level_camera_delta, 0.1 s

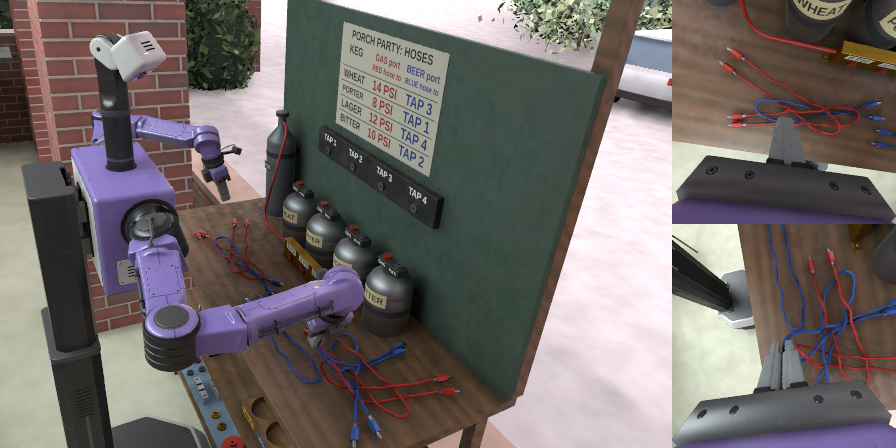R 18 802 997, -21 91 37, 87 0 49, 6. L -304 780 1670, 24 96 14, 50 0 -87, 0. Base. Camera 984, 4 45 89, 100 -8 0

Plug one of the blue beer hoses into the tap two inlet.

R516458509500502500494 L512455492499500502500 B500500500
